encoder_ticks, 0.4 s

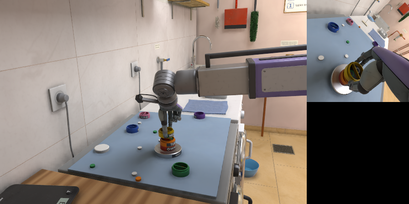R joints -21 85 112 -37 -83 89, 663 121 948, 0 0 -100, 44 -90 0, 49, tips 15 14 122, 24 78 123, 6 77 123, -8 28 65, -17 31 57. Torso joints 699. Base. Camera 188 813 1307, 58 -76 -28, -80 -60 -4
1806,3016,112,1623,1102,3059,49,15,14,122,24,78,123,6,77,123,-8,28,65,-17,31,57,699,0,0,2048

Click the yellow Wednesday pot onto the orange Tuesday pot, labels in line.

1808,3016,114,1627,1088,3068,34,16,36,117,23,66,122,6,66,120,-8,28,63,-16,31,57,699,0,0,2048
